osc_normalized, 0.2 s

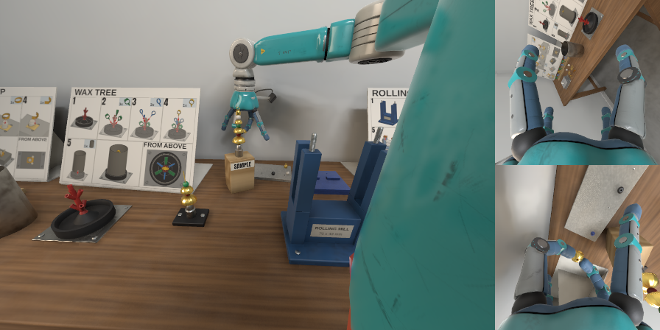R 477 -503 133, 6 -3 -100, -12 99 -4, 13, tips 0 -13 110, 82 0 119, 0 13 110, -79 0 121. L 387 241 323, 62 -54 -57, -78 -49 -38, 126, tips 0 73 123, 73 0 123, 0 -73 123, -73 0 123. Base. Head -53 26. Camera 132 -73 287, 55 -71 -44, -79 -61 0

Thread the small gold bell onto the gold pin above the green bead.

[-0.014, 0.034, 0.300, -0.083, -0.153, 0.031, 1.00, 0.000, 0.000, 0.000, 0.000, 0.000, 0.000, 0.000, 0.000, 0.000, 0.009, 0.000, 0.003, 0.000, 0.000, 0.000, 0.000, 0.000, 0.000, -1.00, 0.000, 0.000, 0.000, 0.000, 0.000, 0.000, 0.000, 0.000, 0.000, 0.000, 0.000, 0.000, 0.000, 0.000, 0.000, 0.000, 0.000]
